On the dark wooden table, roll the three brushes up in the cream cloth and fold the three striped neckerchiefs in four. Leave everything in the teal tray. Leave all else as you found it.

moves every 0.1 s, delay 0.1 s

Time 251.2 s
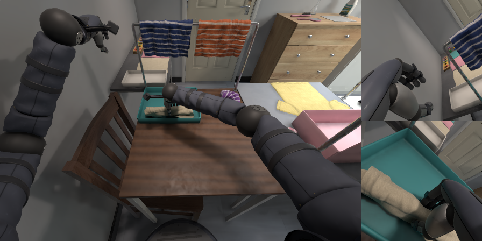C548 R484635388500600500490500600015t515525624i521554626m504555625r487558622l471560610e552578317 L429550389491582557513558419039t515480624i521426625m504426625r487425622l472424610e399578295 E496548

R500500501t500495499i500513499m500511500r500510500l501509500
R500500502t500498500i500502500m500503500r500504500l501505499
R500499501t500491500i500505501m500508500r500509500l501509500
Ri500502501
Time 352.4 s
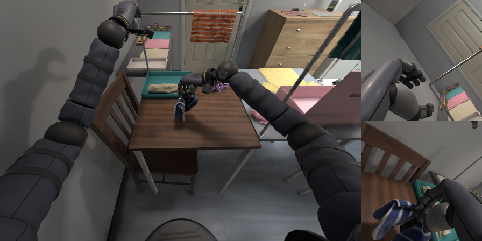C548 R503601377474595516419470550000t516544622i521558625m504556625r487552622l473554610e591585306 L457541415504556583498583444045t515483624i521423625m504423625r488422622l472421609e422581305 E496548

R499497520502517501500
R499499522502517501500 L500500500
R499499522502517501500
R499498522502517501500
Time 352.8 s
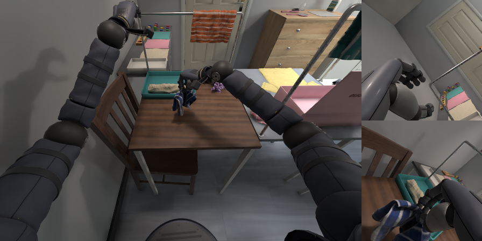C548 R503599386478594524436467569000t516544622i521558625m504556625r487552622l473554610e587585308 L457541416504556583498583444045t515483624i521423625m504423625r488422622l472421609e422581305 E496548

R498499522502516501500
R498499522502516500500
R499499522502517500500
R499498522502517501500
